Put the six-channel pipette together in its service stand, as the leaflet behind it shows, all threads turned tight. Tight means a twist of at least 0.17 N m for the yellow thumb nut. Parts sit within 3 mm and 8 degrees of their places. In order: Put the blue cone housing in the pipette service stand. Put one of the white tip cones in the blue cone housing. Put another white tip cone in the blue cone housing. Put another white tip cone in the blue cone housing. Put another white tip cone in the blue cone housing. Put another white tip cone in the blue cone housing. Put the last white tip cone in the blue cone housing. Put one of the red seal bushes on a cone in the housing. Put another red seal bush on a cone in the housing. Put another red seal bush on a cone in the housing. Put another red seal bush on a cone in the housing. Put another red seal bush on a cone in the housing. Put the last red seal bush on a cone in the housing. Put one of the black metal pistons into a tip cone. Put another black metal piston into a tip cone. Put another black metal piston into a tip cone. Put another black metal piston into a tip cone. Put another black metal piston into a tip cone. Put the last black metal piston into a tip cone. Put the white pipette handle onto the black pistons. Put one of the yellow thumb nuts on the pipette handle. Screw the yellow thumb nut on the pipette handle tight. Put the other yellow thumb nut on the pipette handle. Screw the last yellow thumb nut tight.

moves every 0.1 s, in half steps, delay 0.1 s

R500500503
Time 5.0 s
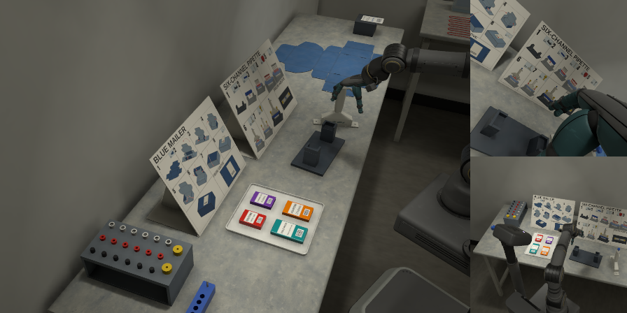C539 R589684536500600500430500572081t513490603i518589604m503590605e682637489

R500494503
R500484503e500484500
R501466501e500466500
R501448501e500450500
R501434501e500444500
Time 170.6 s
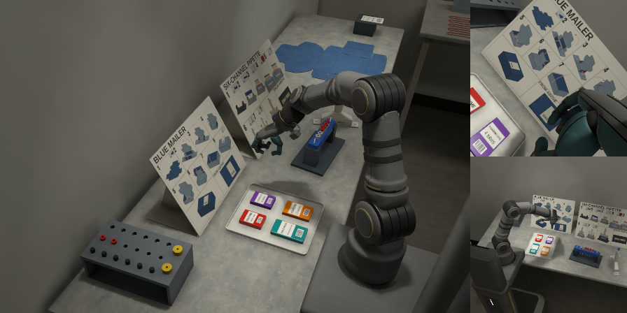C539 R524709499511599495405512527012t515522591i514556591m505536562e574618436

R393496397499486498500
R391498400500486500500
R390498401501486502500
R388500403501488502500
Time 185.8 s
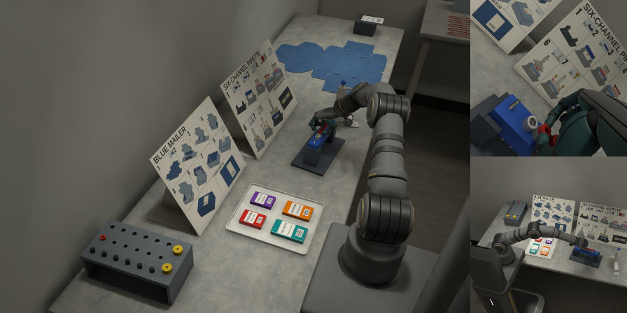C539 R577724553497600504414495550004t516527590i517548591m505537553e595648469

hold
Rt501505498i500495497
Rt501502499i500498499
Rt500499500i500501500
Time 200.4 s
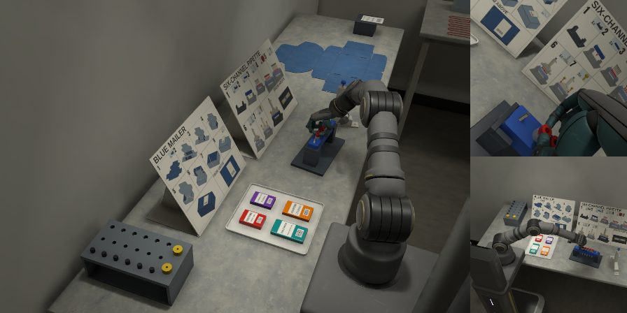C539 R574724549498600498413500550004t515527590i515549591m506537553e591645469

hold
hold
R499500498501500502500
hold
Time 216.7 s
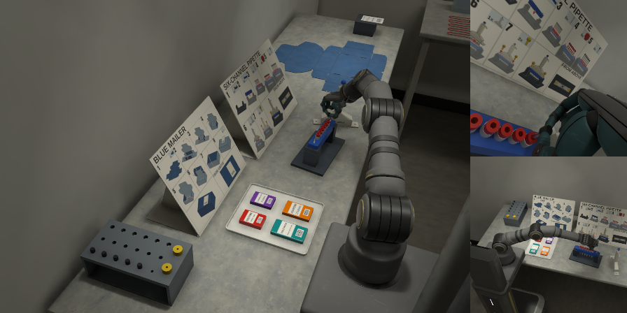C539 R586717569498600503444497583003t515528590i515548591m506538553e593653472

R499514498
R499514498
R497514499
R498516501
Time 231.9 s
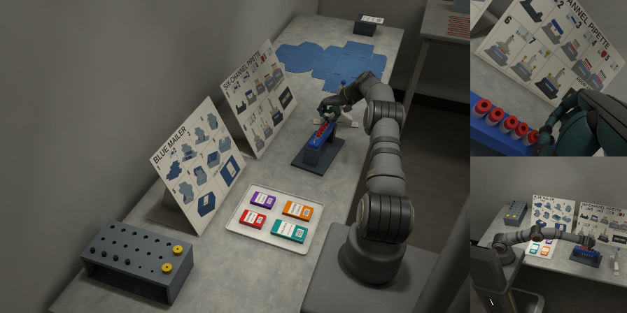C539 R584719565497600502428496570003t515528590i515548591m506538553e595655473

R498516501t501505498i501493496
R497512499t501504499i501495498
R497508499t500501500i500499500
Rt500499500i500501500
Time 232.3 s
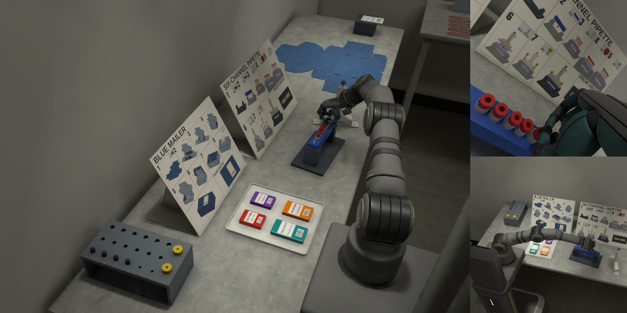C539 R584722565497600502428496570003t515528590i515548591m506538553e595656473

Rt500499500i500502500
Rt500498500i500502500
Rt500497500i500503500
Rt500496500i500504500
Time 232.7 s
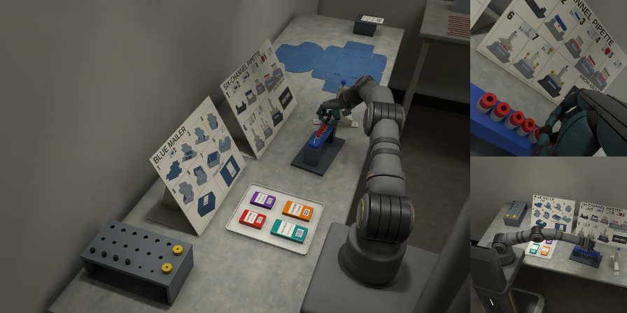C539 R584722565497600502428496570006t515526590i515550592m506538553e595656473

Rt499498500i499504500m500499503
Rm500500505
Rm500500505
Ri500501500m499500505
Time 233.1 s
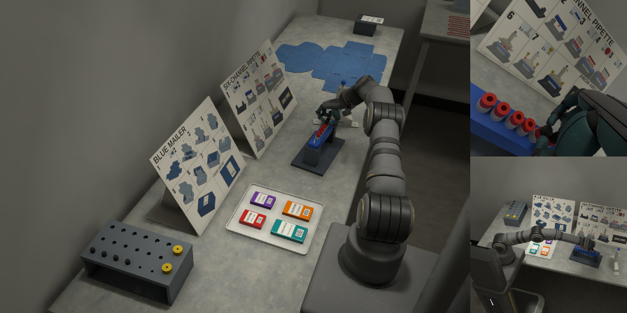C539 R584722565497600502428496570010t514523590i515555592m506537557e595656473

R497498497m499499504
Rm500499503
Rm500500502
hold
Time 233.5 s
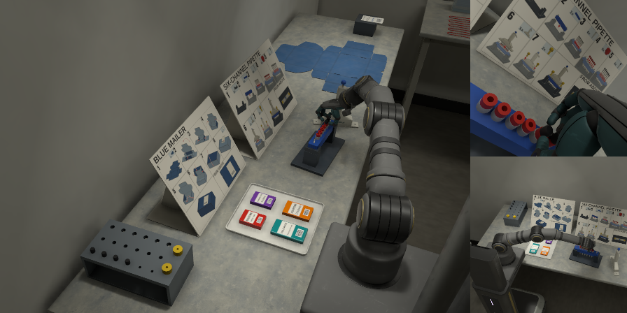C539 R583722565497600502428496570010t514523590i515555592m505536561e595656473

hold
R499482498
R496464495
R480446482
R460440462500502500500
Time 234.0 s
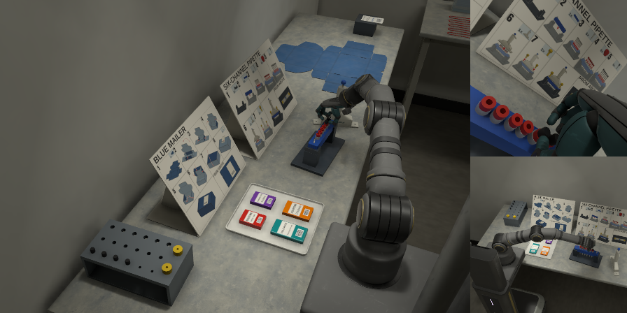C539 R583719565497600502428496570010t514523590i515556592m505537562e595652472

R434444438497502499500
R416454419497504497500
R404466406493504494500
R399476402493504494500
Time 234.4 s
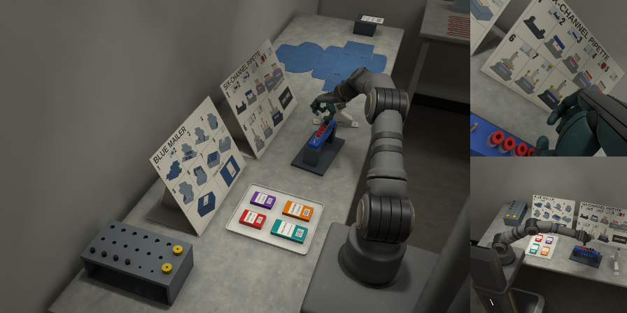C539 R575711557498600502429497571010t514523590i515556592m505537562e591640465

R398482400493504494500
R397486398493504494500
R397488398493502492500
R397490398491502493500
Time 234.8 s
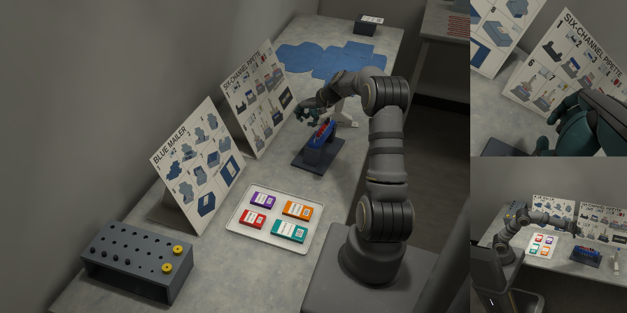C539 R557707538502600499431502573010t514523590i515556592m505537562e582625450

R397492398492504495500
R398492400492504495500
R398494400493504494500
R396496400494504496500
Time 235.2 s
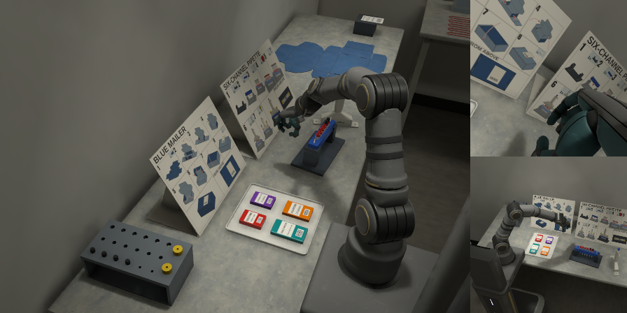C539 R541706522505600494433508574010t514523590i515556592m505537562e576619440

R396498400494504496500
R398498400
R398500400495504498500
R398500400
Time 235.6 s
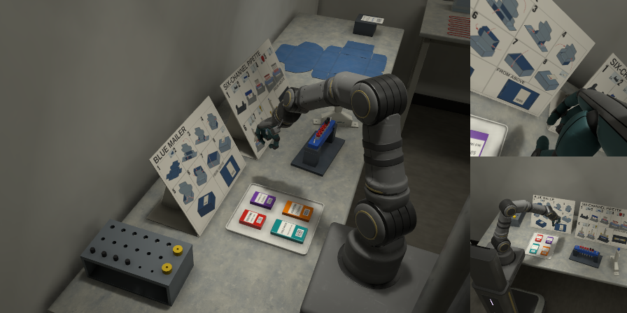C539 R524706505507599492435511575010t514523590i515556592m505537562e572616431

R398504400497504499500
R398504400
R398506400500504500500
R398508400500506500500
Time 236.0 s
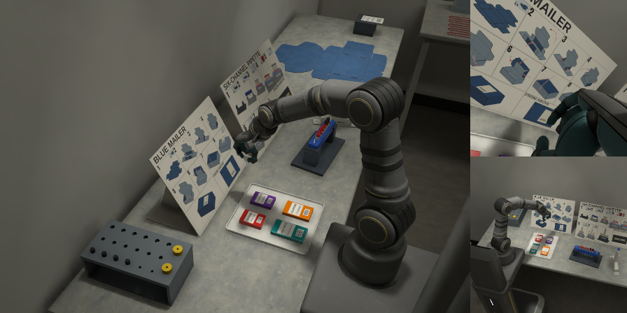C539 R508706489508599491436513576010t514523590i515556592m505537562e568616426

R398510400501506502500
R397512398501506504500
R398512400504504505500
R398514400504504505500
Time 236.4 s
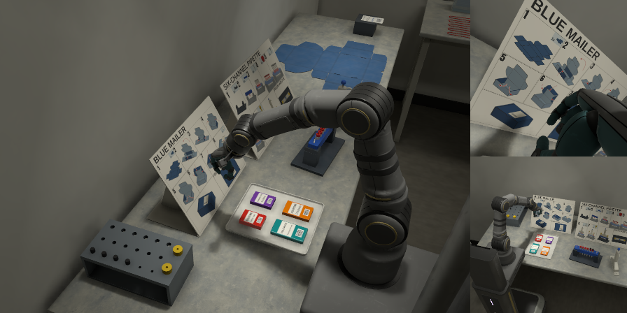C539 R491708472507599491438512578010t514523590i515556592m505537562e561617421

R400516399504504505500
R400516399504504505500
R400518399506504504500
R400520399507504506500
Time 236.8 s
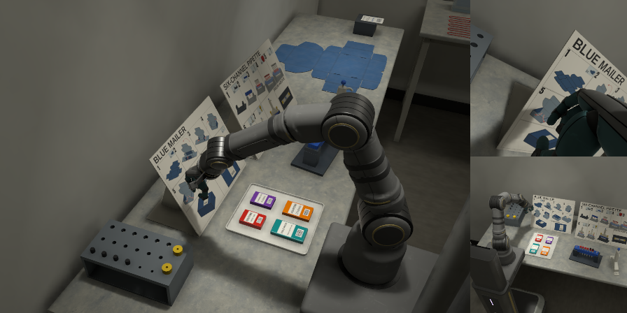C539 R475710455505600493440508579010t514523590i515556592m505537562e552621415

R400522401507504506500
R400522401507504506500
R400524401506504504500
R402528400504504505500
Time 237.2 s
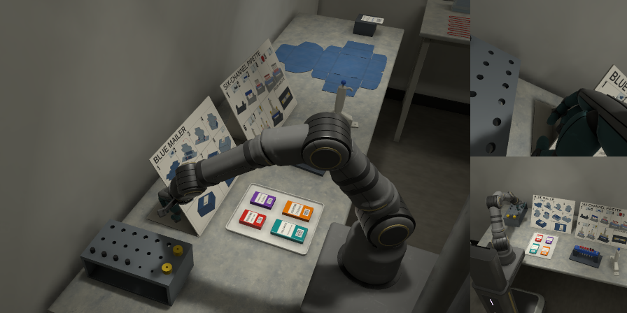C539 R459714439502600497441504581010t514523590i515556592m505537562e541629407

R406532405504504505500
R414536413
R427540427503502503500
R445542444
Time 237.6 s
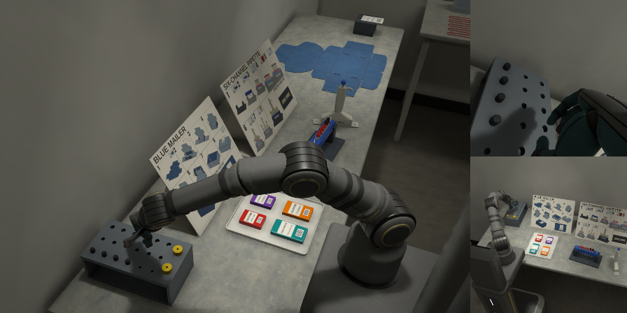C539 R443719424501600500443501582010t514523590i515556592m505537562e531642401

R468532465
hold
hold
hold
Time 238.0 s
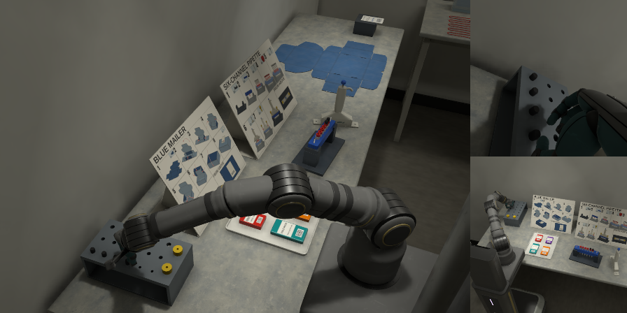C539 R438724418500600500443500583010t514523590i515556592m505537562e528648399

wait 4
R501498504
hold
hold
R501504502
R501510502
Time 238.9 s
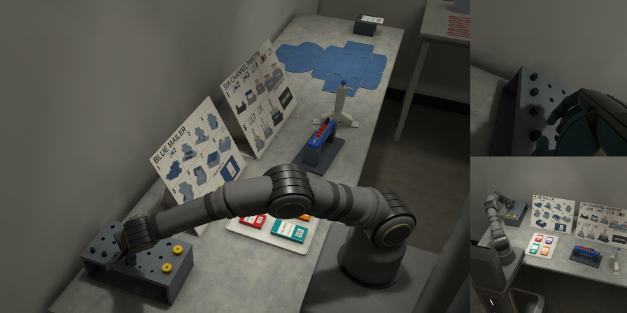C539 R438724418500600500443500582010t514523590i515556592m505537562e528648399

R500518500
R501524502
R501522502
R501518502t500502500i500497500
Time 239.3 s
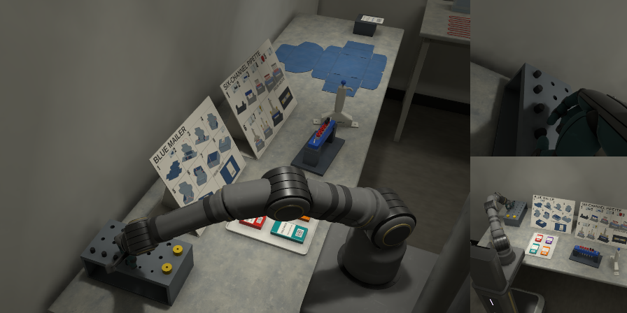C539 R438728418500600500443500582010t514523590i515556592m505537562e527649399

Rt501505500i501495500
hold
Ri500495500
R501500502i500495500
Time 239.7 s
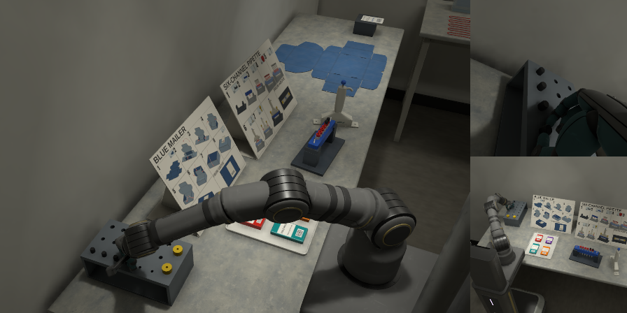C539 R438729418500600500443500582004t515528590i515551592m505537562e527650399

Rt500497500i500499500
Rt500500499i501498498m500500499
Rt500504498i501496497m500500497
Rt501506497i501495497
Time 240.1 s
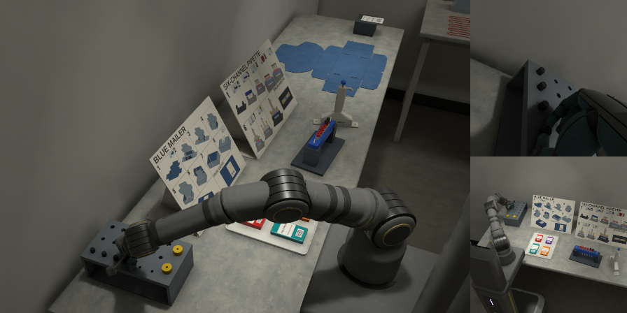C539 R438729418500600500443500582003t515527590i516549591m505537561e527650399

Rm500500497
Rt501506498i501494498m500500497
R501488502
R503468501m500500497
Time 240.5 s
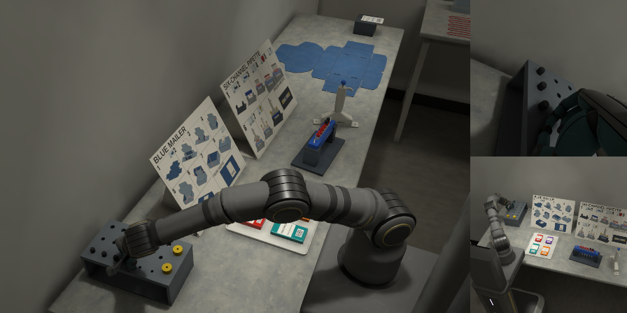C539 R438729418500600500443500582002t515528590i516548591m505537557e527650399

R503446501t501507497i501493497
R503430501
R513424512m500500498
R531422531497500499500
